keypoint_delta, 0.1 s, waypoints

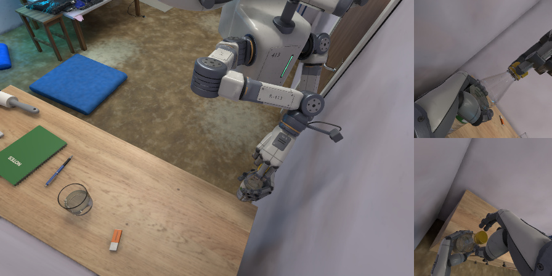R 257 554 307, -5 100 1, -58 -2 -82, 42, tips 15 18 124, 24 75 125, 6 75 125, -10 40 63, -22 39 57. L 230 661 292, -94 -3 -34, -34 3 94, 26, tips 15 -13 123, 21 -59 125, 4 -49 125, -12 -56 121, -27 -68 109. Camera 792, 12 80 58, 99 -15 0

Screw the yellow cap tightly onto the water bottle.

R501501499469498508540502494t500499500i500501500r500500502l500500502 L500500499505500487495500514t502485499i500511497m501509496r500500500l500501500
